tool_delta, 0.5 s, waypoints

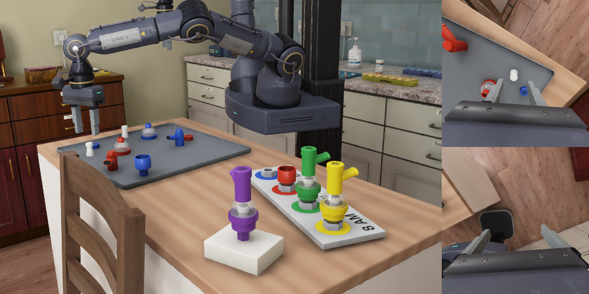R -217 184 1923, 0 100 0, -25 0 97, 110. L -378 343 1282, 0 100 0, -87 0 50, 51. Base. Camera 421, -1 30 95, 100 3 0

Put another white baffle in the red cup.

L503495526500500500484
